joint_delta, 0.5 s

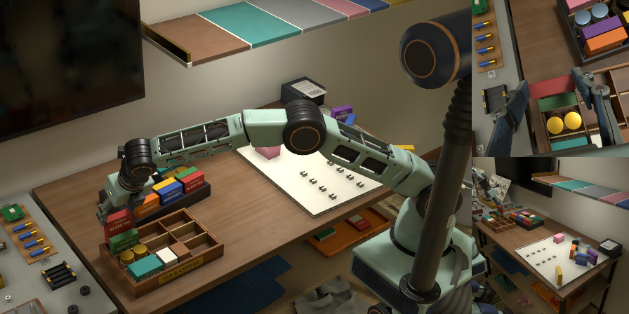R joints -58 56 -3 53 -27 56 68, 533 554 140, 50 1 -87, 1 -100 -1, 70. Torso joints 251. Base. Camera -628 1072 1163, 66 -50 -56, -59 -81 3

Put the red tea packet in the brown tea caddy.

R504524511515479470525496
